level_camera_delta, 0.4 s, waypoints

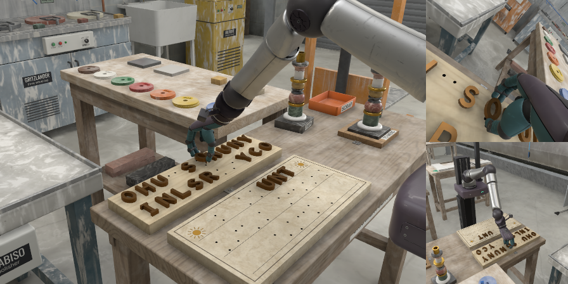R -28 543 1069, -1 100 0, -74 0 67, 38, tips 15 19 124, 24 72 125, 6 72 125, -10 40 63, -21 39 57. Base. Camera 601, 0 43 90, 100 -1 0

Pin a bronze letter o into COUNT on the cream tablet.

R529485467500499499485t501511498i499493499m500494498r500500496l500500497 B500500500
